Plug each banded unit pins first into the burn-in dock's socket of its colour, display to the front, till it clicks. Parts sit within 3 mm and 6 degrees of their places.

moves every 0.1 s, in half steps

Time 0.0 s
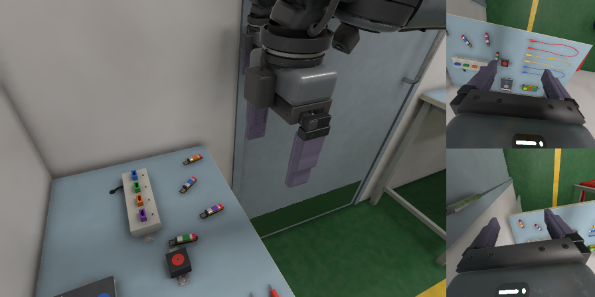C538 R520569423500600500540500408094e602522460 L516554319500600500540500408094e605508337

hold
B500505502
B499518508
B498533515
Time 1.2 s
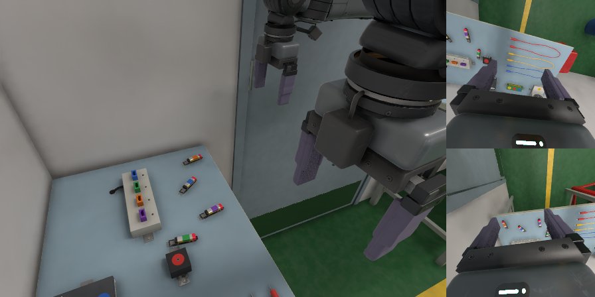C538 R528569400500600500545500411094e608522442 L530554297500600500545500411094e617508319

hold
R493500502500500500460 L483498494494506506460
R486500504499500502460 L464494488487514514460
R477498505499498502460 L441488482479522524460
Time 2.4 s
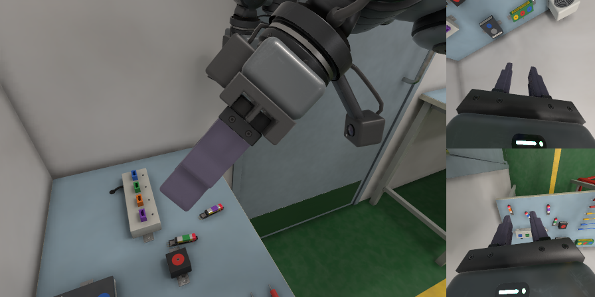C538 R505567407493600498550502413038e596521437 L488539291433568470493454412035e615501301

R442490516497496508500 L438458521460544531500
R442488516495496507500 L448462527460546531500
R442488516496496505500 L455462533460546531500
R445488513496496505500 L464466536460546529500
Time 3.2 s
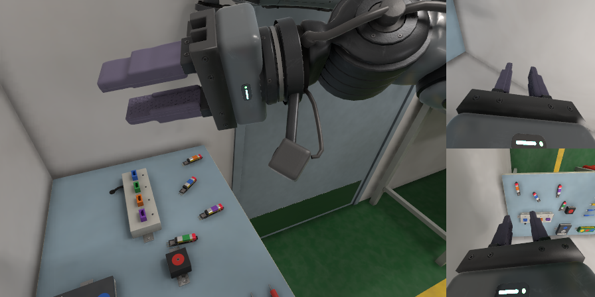C538 R483563412485598491555501417038e581517431 L474525307402520503480407469035e614494290

R473492505497498503500 L517492548463546527500
R482494504 L530500548463548527500
R487496502497498501500 L541506548463550527500
L553512544466550526500
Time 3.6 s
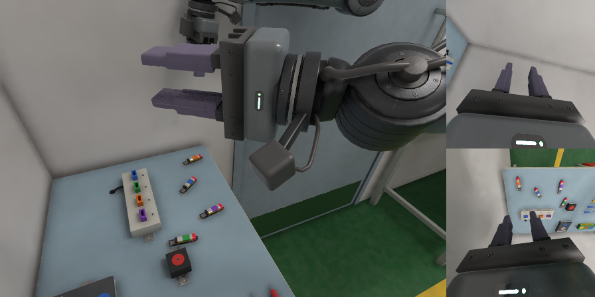C538 R479561413484598489556500417038e577516430 L481525318407505535495400502035e616491285

L563518539466550526500
L572522529470548526500
R499500502 L573520521476544521500
L561518513482534515500
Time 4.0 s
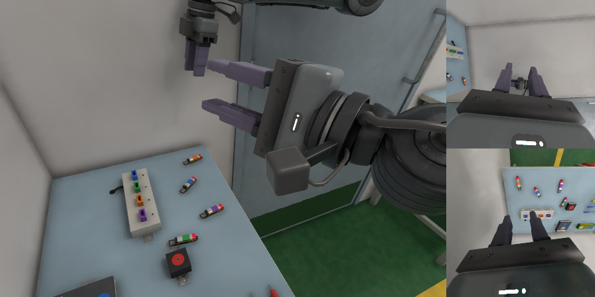C538 R479561413484598489556500417038e577516430 L497530323423501564517404521035e619488280

L542512506488524511500
L522506503495512507500
hold
hold
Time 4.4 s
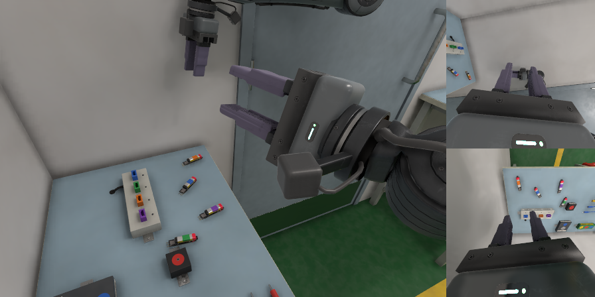C538 R479561413484598489556500417038e577516430 L501531324428500570522405522035e619488278

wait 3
R500502500 L500502500
R500508500e501510503 L500508500e498506499
R500518500e501520503 L500518500e499516497
R502528501e502530501 L500528500e499528497
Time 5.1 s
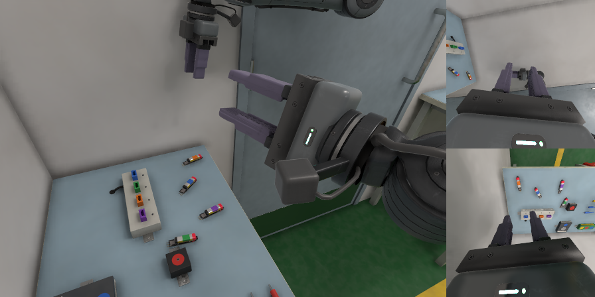C538 R478563413484598489556500417038e577518430 L501534324428500570522405523035e619489278

R500536500e502538501 L500536500e500536500
R500544500e502542501 L500544500e499542502
R500550500e501542503 L499550502e498546506
R500552500e501542503 L499552502e497546508
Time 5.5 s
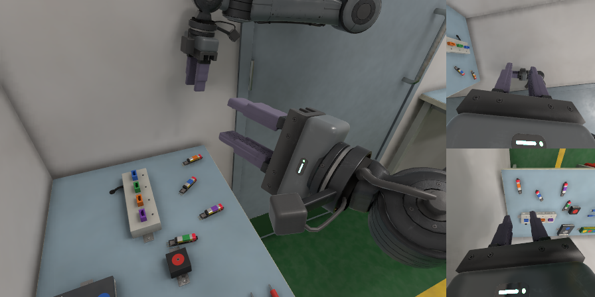C538 R479573413484598489556500417038e577526430 L501543324428500570522405522035e619498279

R500546500e502542501 L500546500e499544502
R500540500e502542501 L501540498e503542499
R501540498e502542501 L501540498e501540498
R500542500e502542501 L500542500e500540500
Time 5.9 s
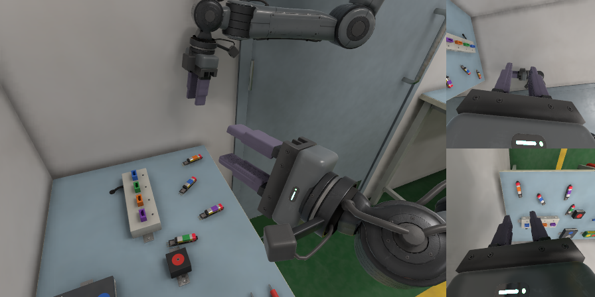C538 R479583413484598489556500417038e577536430 L501553324428500570522405522035e618508279

R500540500e500542500 L500540500e501540498
R500540500e500542500 L500540500e501542498
R500542500e500542500 L498542499e500542500
R500544500e502542501 L500544500e499544502
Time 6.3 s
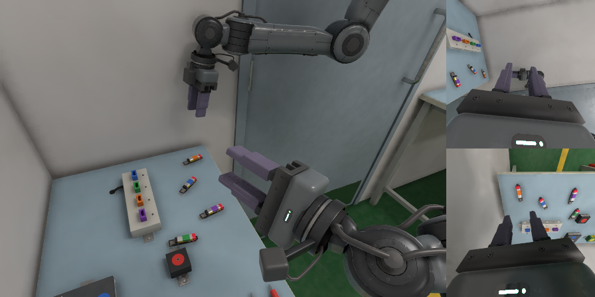C538 R479592413484598489556500417038e577545430 L501562324428500570522405522035e618517279

R500540500e500542500 L500540500e500540500
R500540500e500542500 L500540500e501540498
R500540500e500542500 L500542500e501542498
R500542500e500542500 L500542500e502542501
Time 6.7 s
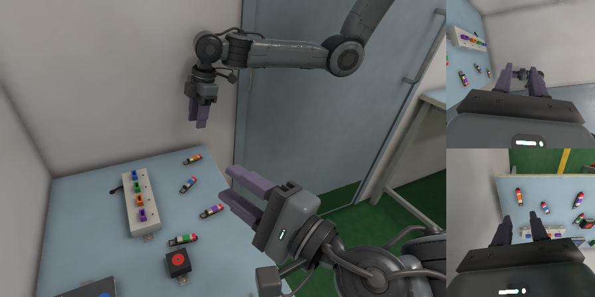C538 R479601413484598489556500417038e577554430 L501571324428500570522405522035e618526279

R500540500e500540500 L500540500e500540500
R500538500e500540500 L500538500e501540498
R500540500e500542500 L500540500e501540498
R500542500e502542501 L500542500e500542500
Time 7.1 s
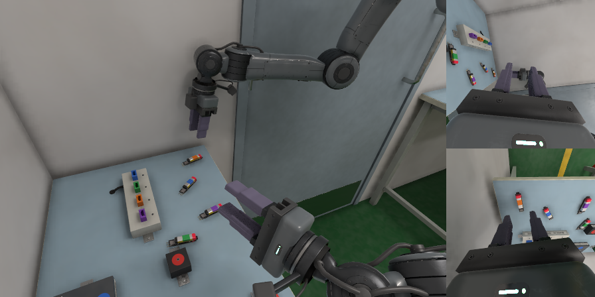C538 R479610413484598489556500417038e577563430 L501580324428500570522405522035e618535279

R500542500e500542500 L500542500e500542500
R500542500e500542500 L500542500e500542500
R499538502e500542500 L500538500e501540496
R500530500e500542500 L500530500e503536491
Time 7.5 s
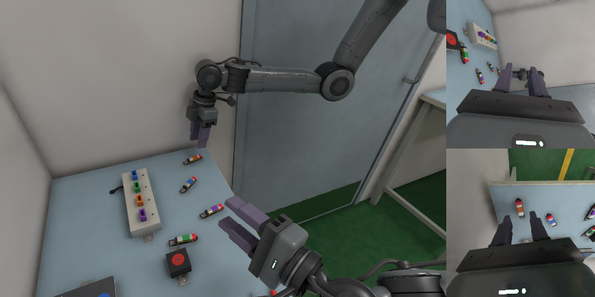C538 R479619413484598489556500417038e577573430 L501589324428500570522405522035e619545279

R500520500e500530500 L500520500e503526492
R500510500e500514500 L500510500e501512498
Le499502502
R498502499
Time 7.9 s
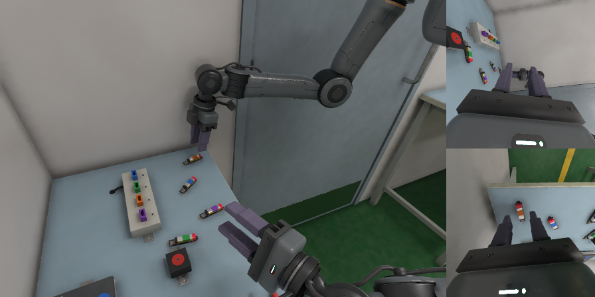C538 R479622413484598489556500417038e577577430 L501592324428500570522405522035e619548278

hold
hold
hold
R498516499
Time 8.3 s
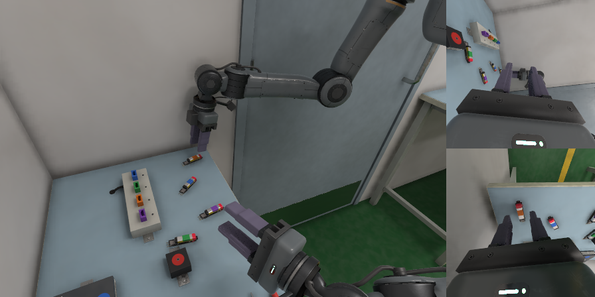C538 R478622413484598489556500417038e577577430 L501592324428500570522405522035e619548278

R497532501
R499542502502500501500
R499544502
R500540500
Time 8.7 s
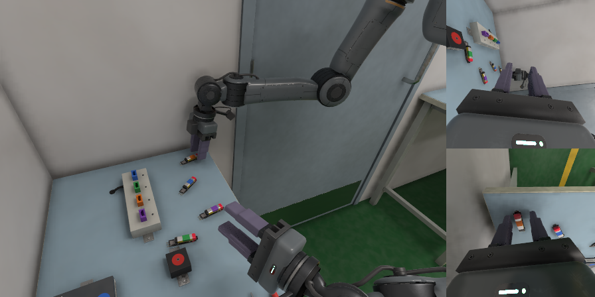C538 R478631413484598489556500417038e577577431 L501592324428500570522405522035e619548278

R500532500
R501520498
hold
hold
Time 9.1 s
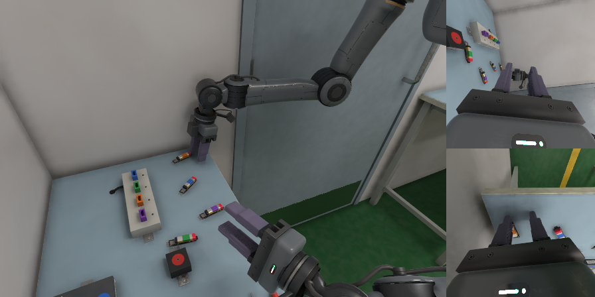C538 R478632413482598490556502417038e577577432 L501592324428500570522405522035e619548278

hold
hold
R501504498497498497488 L501498498494500504500
R498488499499498496500 L499498497490500509500
R489466502505498498500 L500500500489500509500
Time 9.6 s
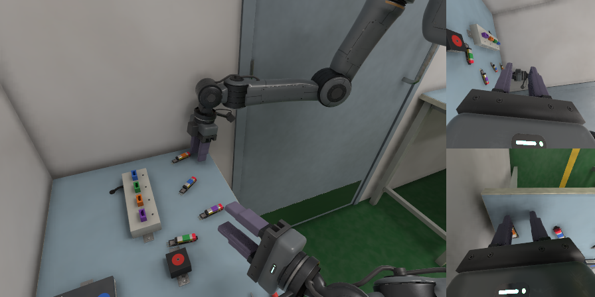C538 R478631413483598490557501418037e577577432 L501592324428500570525407526035e619548278

R476450509511496498500 L499500502490500509500
R468460512517494500500 L498500499494500506500
R464474513519492500500
R473486512515494499500 L500500500
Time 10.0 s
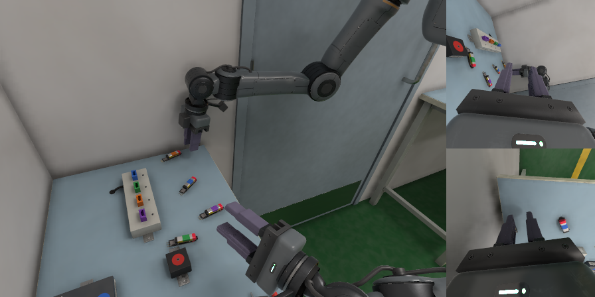C538 R472623416484599501560510421026e568574436 L501592324428500570529409530035e618547278

R481492506511496499500
R490496503506498500500
hold
hold
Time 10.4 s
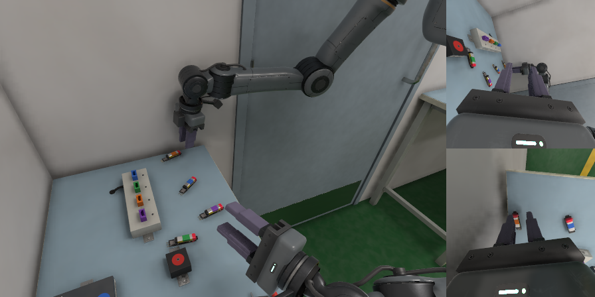C538 R469622417484599506561514422026e565572438 L501592324428500570529409530035e618547278

hold
hold
R491506501503504499504 L500500500497500503500
R480514502508508496500 L500500500494500506500
R467518503512512496500 L500500500493500508500
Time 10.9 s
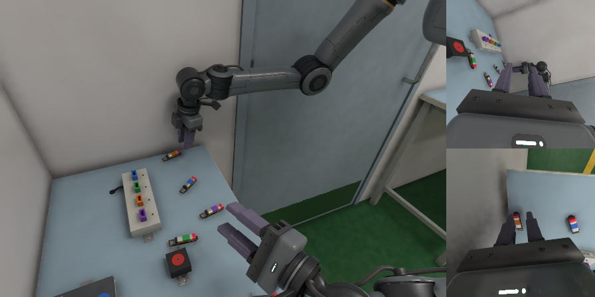C538 R467623417486599509559516421026e562570438 L501592324428500570531411532035e618547278

R462524506512514496500 L500500500493500508500
R470532507510512497500 L500500500494500504500
R482538504506508500500
R493536502504504501500
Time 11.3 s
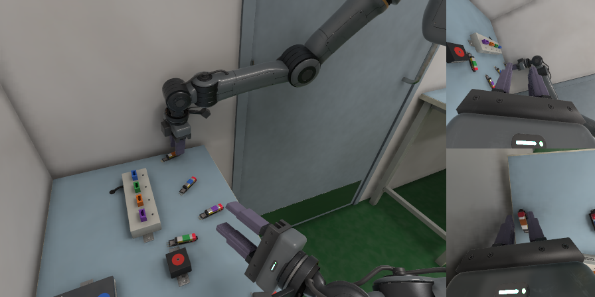C538 R460630418489598517553520418030e552563436 L501592324428500570535413536035e618547278

R498530499
R501518498
hold
hold
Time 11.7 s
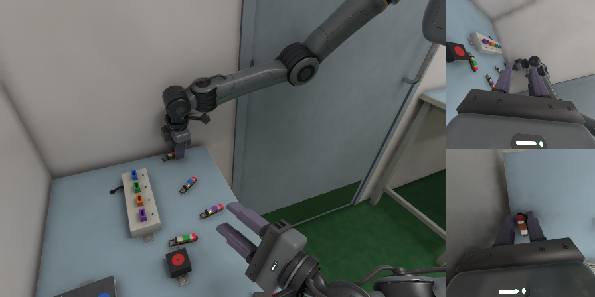C538 R460634418489598518552521417030e551562435 L501592324428500570534413536035e618547278

R501504498500500500500
hold
L500500500
hold
hold
R501504498500500500480
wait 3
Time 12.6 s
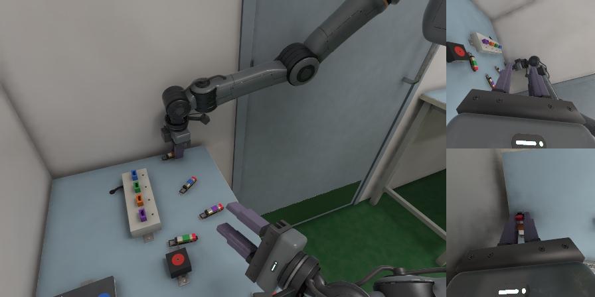C538 R460634418489598518552521417016e551562435 L501592324428500570534413536035e618547278

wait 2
R501504503
hold
R501504503500500500495
hold
R503494499499498502500
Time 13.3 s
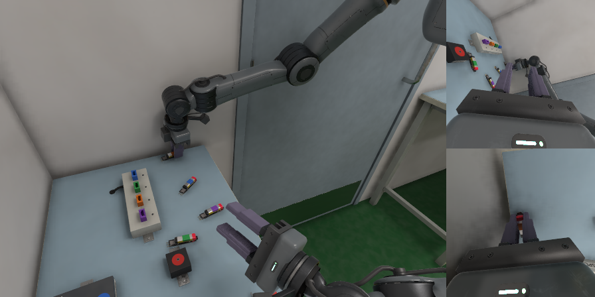C538 R460634418489598517552520417013e551562435 L501592324428500570535413536035e618547278

R506478489497498503500
R511456474494496504500
R518436460492494504500
R525430445488494504500
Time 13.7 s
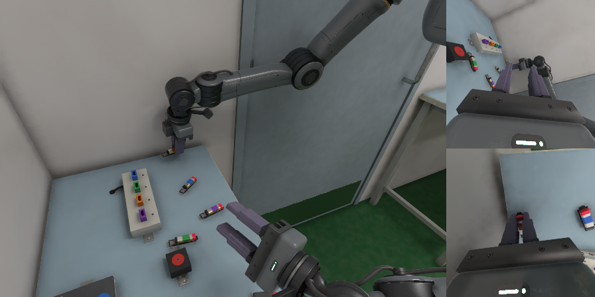C538 R463625413486598513554519418013e556566436 L501592324428500570535413536035e618547278

R530434432485492507500
R536444421485492507500
R540456414485492507500
R540466410485490507500
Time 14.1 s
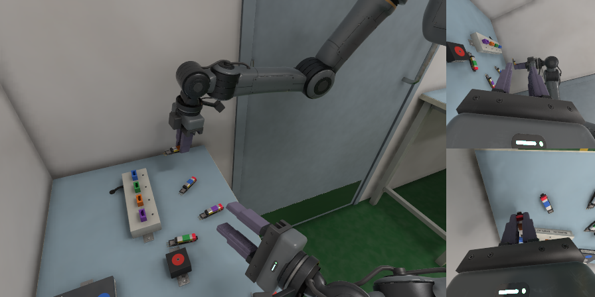C538 R470612396479598501558513419013e564571430 L501592324428500570535413536035e618547278

R542474409485490507500
R543476407484492509500
R543478405484492509500
R543476407485492507500
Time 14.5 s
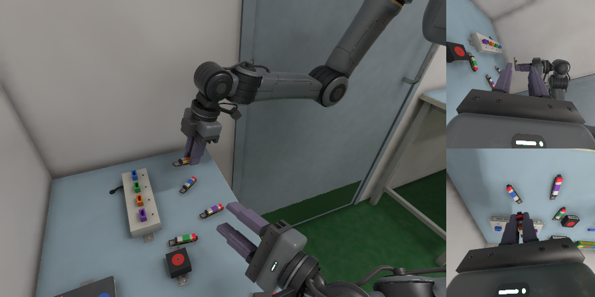C538 R479606375473596488563508422013e572574424 L501592324428500570534413536035e618547278

R543476407485490507500
R543476407484490509500
R543478407484492509500
R542478409485492507500
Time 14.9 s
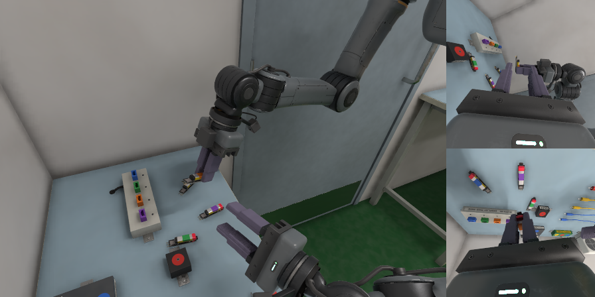C538 R489601355468592475567503426013e578575419 L501592324428500570534413536035e618547278

R541478413487490508500
R534482427489492507500
R525486445490494505500
R516490467
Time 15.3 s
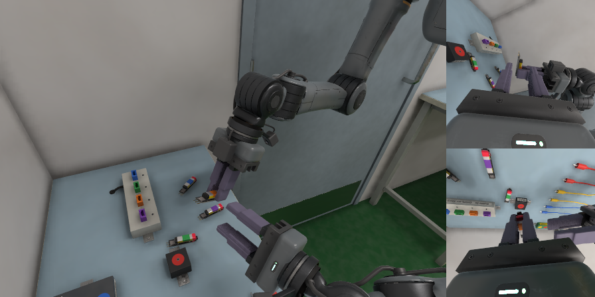C538 R496597339465587466571501430013e581574415 L501592324428500570534413536035e618547278

hold
R501500498
hold
hold
hold
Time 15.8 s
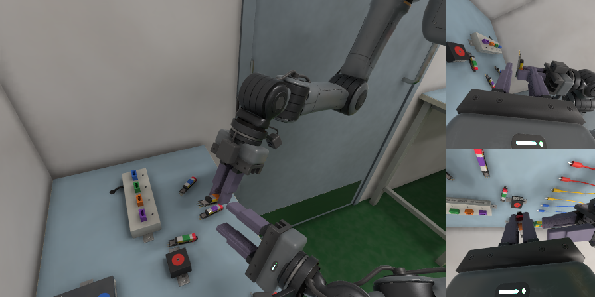C538 R497597337465587465572500430013e581574414 L501592324428500570534413536035e618547278

L488500511
L476500521
L462498536
L457498540
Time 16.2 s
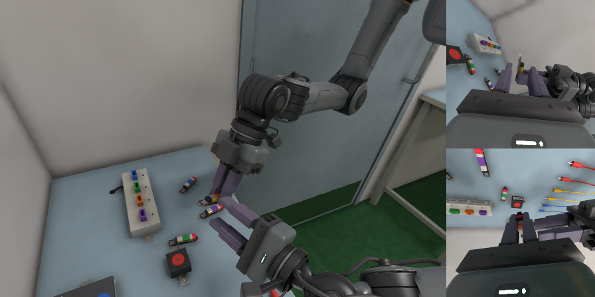C538 R497597337465587465572500430013e581574414 L496592328428500570535413536035e614548282

L462498538
L474500527
L487500513
hold
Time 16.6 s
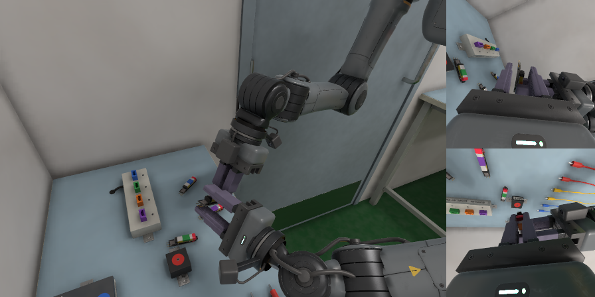C538 R497597337465587465572500430013e581574414 L490592334428500570535413536035e608548289

hold
L501500498500500500474
hold
hold
hold
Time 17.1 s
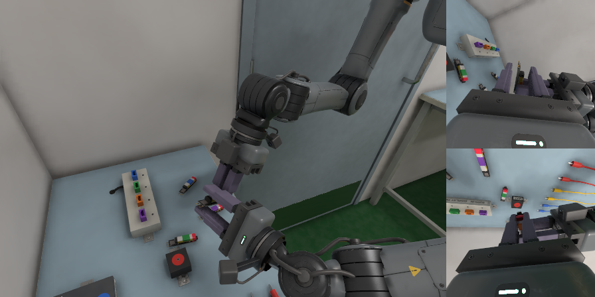C538 R497597337465587465572500430013e581574414 L490592334428500570535413536035e608548289

hold
hold
hold
hold
R500500500500500500515 L500500500500502500495
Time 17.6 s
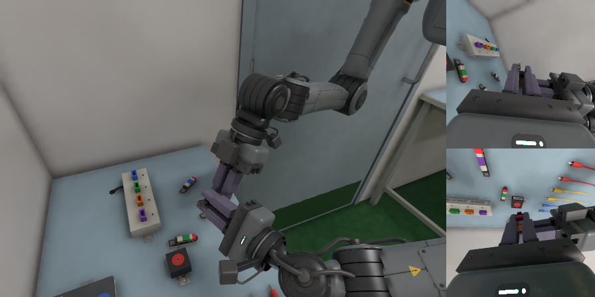C538 R497597337465587465572500430013e581574414 L490592334428500570535413536014e608548289

hold
L500500500500500500500
hold
hold
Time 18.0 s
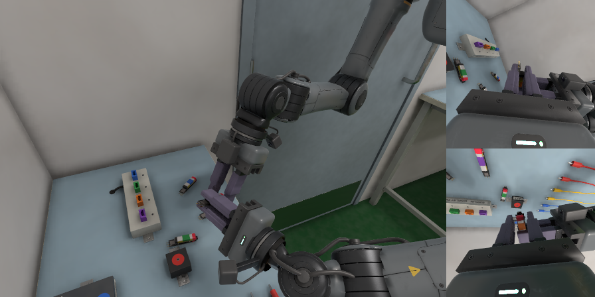C538 R497597337465587465572500430028e581574414 L490592334428500570535413536014e608548289

hold
L500500500503500497500
R503492503 L500500500519500483500
R504484506 L500500500537500466500
R504478506 L500502500551500450500
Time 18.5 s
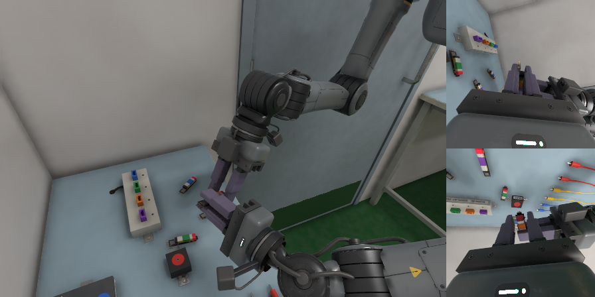C538 R498595338465587465572500430028e581575414 L490592334428499570523405522014e609549289

R501474503 L499502502561500441500
R498474495 L498500499565500436500
R493474491 L500500500566502436500
R487478487 L500498500566500438500
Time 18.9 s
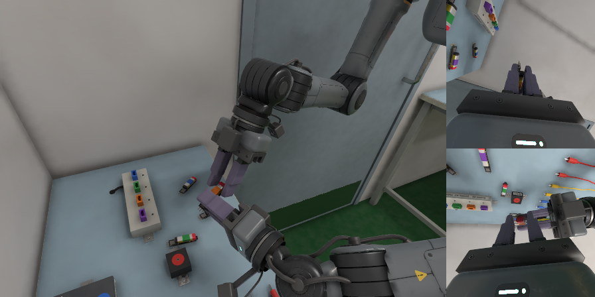C538 R497589337465587465572500430028e580573413 L490592334429500570476406475014e610551291

R486484485 L500500500565500436500
R484490484 L500500500565500436500
R484494484 L498498499566500436500
R486494487 L499500502566500436500
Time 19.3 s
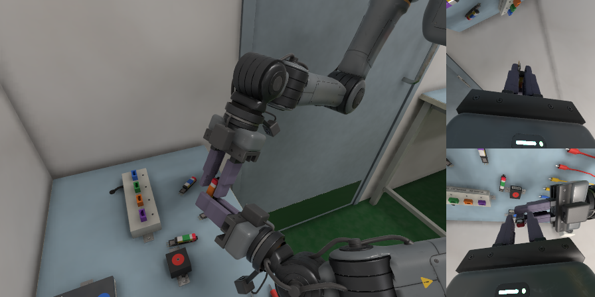C538 R494587334466587465572500430028e576571410 L490592334428500570439451437014e610553293

R487492487 L500500500563502439500
R489492488 L500500500554502447500
R491494490 L500498500544500458500
R494498494 L502500501526500475500
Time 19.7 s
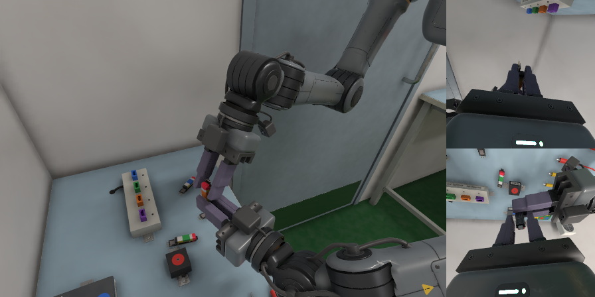C538 R491585331465587465572500430028e574569408 L490592334428500570430507429014e609554296

hold
hold
R500500500499500502472 L498500499
hold
